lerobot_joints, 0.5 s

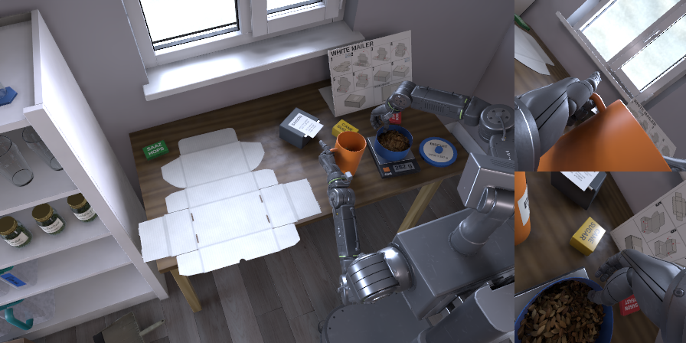R joints 100 30 -113 68 100 -58 16, 637 -180 85, -27 -10 -96, 90 33 -29, 26, tips 13 20 105, 18 59 105, 4 59 105, -10 60 102, -23 61 92. L joints 7 -6 -16 105 -24 -16 109, 593 35 132, 68 -72 12, -72 -69 -7, 0, tips 45 -84 65, 19 -38 47, 4 -37 44, -10 -35 39, -24 -36 47. Torso joints 603. Base. Camera -175 559 1261, 55 -16 -82, -33 -94 -3
{"right_j1.pos": 100.4, "right_j2.pos": 30.3, "right_j3.pos": -113.4, "right_j4.pos": 67.8, "right_j5.pos": 100.0, "right_j6.pos": -57.5, "right_j7.pos": 15.8, "right_grip.pos": 32, "right_thumb_x.pos": 12.6, "right_thumb_y.pos": 20.1, "right_thumb_z.pos": 104.6, "right_index_x.pos": 17.7, "right_index_y.pos": 58.6, "right_index_z.pos": 105.4, "right_middle_x.pos": 3.7, "right_middle_y.pos": 59.0, "right_middle_z.pos": 105.2, "right_ring_x.pos": -10.1, "right_ring_y.pos": 59.7, "right_ring_z.pos": 102.3, "right_little_x.pos": -23.1, "right_little_y.pos": 61.4, "right_little_z.pos": 92.1, "left_j1.pos": 6.7, "left_j2.pos": -6.4, "left_j3.pos": -15.8, "left_j4.pos": 105.1, "left_j5.pos": -23.7, "left_j6.pos": -15.7, "left_j7.pos": 108.7, "left_grip.pos": 0, "left_thumb_x.pos": 45.3, "left_thumb_y.pos": -83.7, "left_thumb_z.pos": 65.4, "left_index_x.pos": 19.1, "left_index_y.pos": -38.0, "left_index_z.pos": 46.9, "left_middle_x.pos": 4.2, "left_middle_y.pos": -37.0, "left_middle_z.pos": 44.1, "left_ring_x.pos": -10.5, "left_ring_y.pos": -35.3, "left_ring_z.pos": 39.5, "left_little_x.pos": -24.0, "left_little_y.pos": -36.3, "left_little_z.pos": 46.6, "t1.pos": 603.1, "forward.pos": 0.0, "left.pos": 0.0, "turn_left.pos": 0.0}

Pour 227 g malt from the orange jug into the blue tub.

{"right_j1.pos": 97.0, "right_j2.pos": 29.9, "right_j3.pos": -113.7, "right_j4.pos": 67.1, "right_j5.pos": 98.0, "right_j6.pos": -54.4, "right_j7.pos": 16.3, "right_grip.pos": 33, "right_thumb_x.pos": 12.5, "right_thumb_y.pos": 20.3, "right_thumb_z.pos": 104.6, "right_index_x.pos": 17.7, "right_index_y.pos": 58.4, "right_index_z.pos": 105.4, "right_middle_x.pos": 3.7, "right_middle_y.pos": 59.1, "right_middle_z.pos": 105.3, "right_ring_x.pos": -10.1, "right_ring_y.pos": 59.6, "right_ring_z.pos": 102.3, "right_little_x.pos": -23.1, "right_little_y.pos": 61.9, "right_little_z.pos": 91.6, "left_j1.pos": 6.7, "left_j2.pos": -6.4, "left_j3.pos": -15.8, "left_j4.pos": 105.2, "left_j5.pos": -23.6, "left_j6.pos": -16.0, "left_j7.pos": 108.8, "left_grip.pos": 0, "left_thumb_x.pos": 45.9, "left_thumb_y.pos": -83.8, "left_thumb_z.pos": 65.4, "left_index_x.pos": 19.6, "left_index_y.pos": -39.1, "left_index_z.pos": 47.4, "left_middle_x.pos": 4.1, "left_middle_y.pos": -39.1, "left_middle_z.pos": 44.9, "left_ring_x.pos": -10.6, "left_ring_y.pos": -36.7, "left_ring_z.pos": 39.4, "left_little_x.pos": -24.1, "left_little_y.pos": -36.7, "left_little_z.pos": 46.8, "t1.pos": 603.2, "forward.pos": 0.0, "left.pos": 0.0, "turn_left.pos": 0.0}
